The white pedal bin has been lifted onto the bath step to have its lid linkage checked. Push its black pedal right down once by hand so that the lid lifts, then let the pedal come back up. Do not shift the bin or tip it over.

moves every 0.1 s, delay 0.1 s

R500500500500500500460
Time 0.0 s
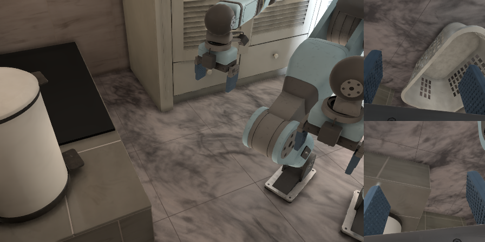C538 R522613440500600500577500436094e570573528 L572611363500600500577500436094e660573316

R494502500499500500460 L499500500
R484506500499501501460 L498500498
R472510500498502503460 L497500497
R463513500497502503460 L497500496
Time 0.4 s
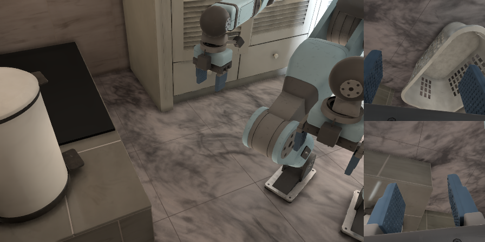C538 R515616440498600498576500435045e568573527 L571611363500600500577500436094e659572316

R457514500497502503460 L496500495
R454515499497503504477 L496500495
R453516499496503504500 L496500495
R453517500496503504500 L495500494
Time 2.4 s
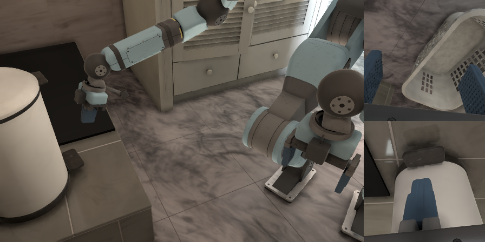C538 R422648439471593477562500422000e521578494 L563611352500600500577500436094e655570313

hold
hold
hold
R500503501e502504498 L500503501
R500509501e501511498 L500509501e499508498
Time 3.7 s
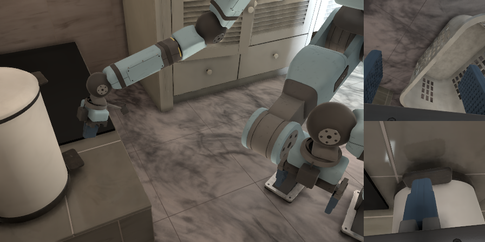C538 R422665439471593477562500422000e522595493 L562627352500600500577500436094e654586313

hold
hold
hold
R493503495498500503500
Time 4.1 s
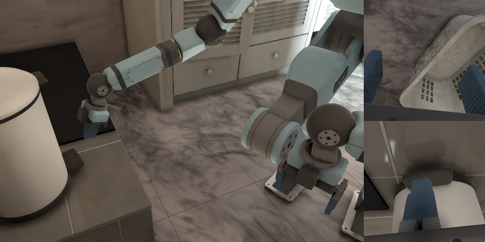C538 R422664439471593477562500422000e522595493 L562627352500600500577500436094e654586313

R485505489495500506500
R480507484493500509500
R477508482492500510500
R478510483493501510500
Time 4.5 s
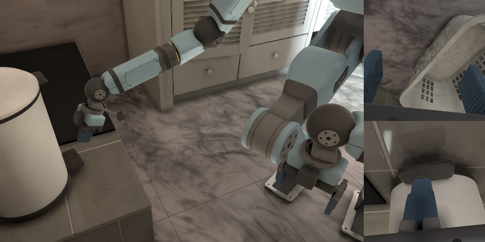C538 R415667434462587470562500422000e519595486 L562627352500600500577500436094e654586313

R481510486494501509500
R488511491495500506500
R493512495497500503500
R497512497499500502500
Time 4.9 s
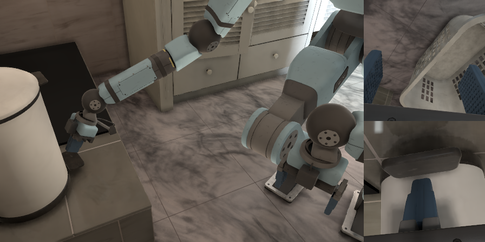C538 R408672429452580463562500421000e515594479 L562627352500600500577500436094e654586313

R499511499
R500510500
R500509501
R501512501
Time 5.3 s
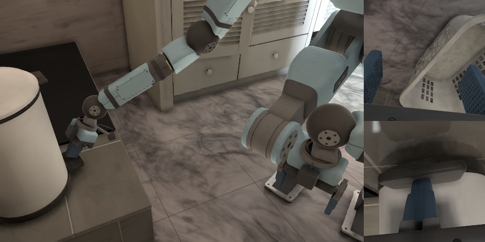C538 R407675428451579462562500421000e514594477 L562627352500600500577500436094e654586313

R501516501
R501517501
R501518501
R501517501
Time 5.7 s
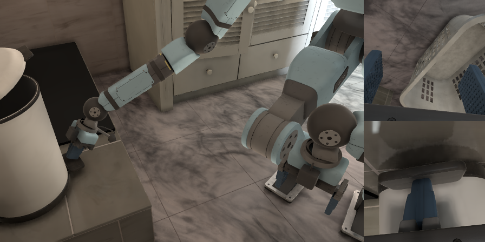C538 R407678428451578462562500421000e512593474 L562627352500600500577500436094e654586313

R501516501
R502515501
R502513501
R502511502
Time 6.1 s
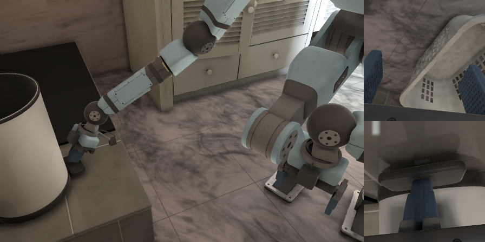C538 R407682428451578462562500421000e511592472 L562627352500600500577500436094e654586313

R502510502
hold
hold
R502503502
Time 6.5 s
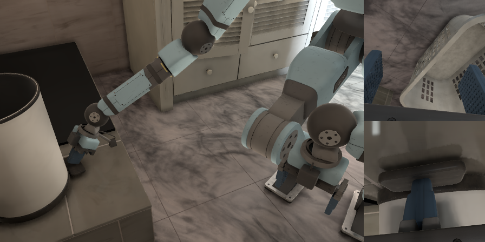C538 R407682428451578462562500421000e510592471 L562627352500600500577500436094e654586313

R502498501
R501492501
R500486500
R499484500
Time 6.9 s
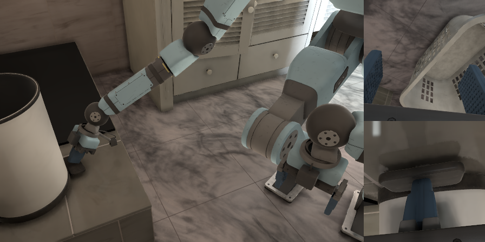C538 R408680428451579462562500421000e512593475 L562627352500600500577500436094e654586313

R500484500
R501483501500500499500
R503482502501500498540
R506480505502500497540
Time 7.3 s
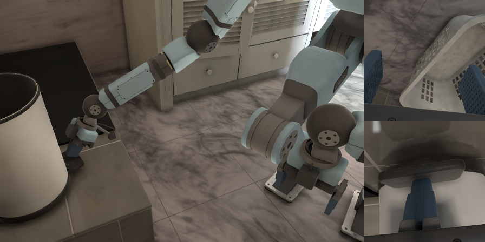C538 R408673429452580463561500421000e515594480 L562627352500600500577500436094e654586313

R510480508503500496540
R514480511505500494540
R517481514507500492540
R519483515507500491537
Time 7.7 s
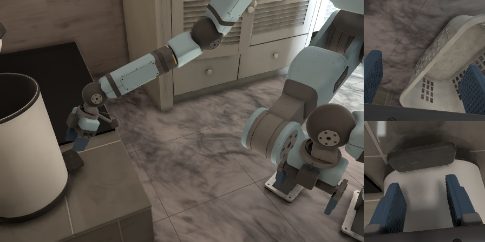C538 R413664433458585468561500421068e519595490 L562627352500600500577500436094e654586313

R520485515507500490500
R516489512506499492500
R510492508504499495500
R506496504502500497500
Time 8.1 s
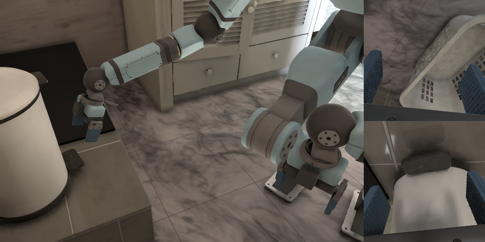C538 R421657439469592477562501421094e521593496 L562627352500600500577500436094e654586313

hold
hold
hold
hold
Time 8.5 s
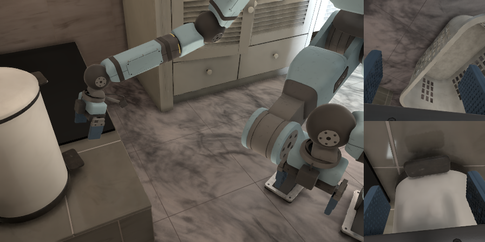C538 R421657439471593478562500421094e521593497 L562627352500600500577500436094e654586313

hold
hold
hold
hold
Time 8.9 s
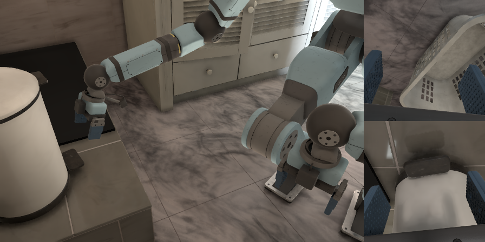C538 R421657439471593478562500421094e521593497 L562627352500600500577500436094e654586313

hold
hold
hold
hold
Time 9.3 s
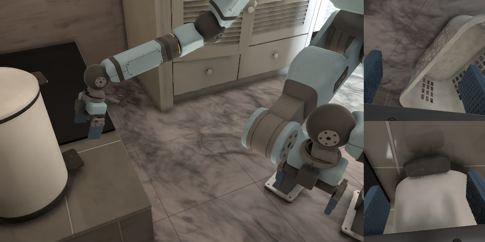C538 R421657439471593478562500421094e521593497 L562627352500600500577500436094e654586313

done
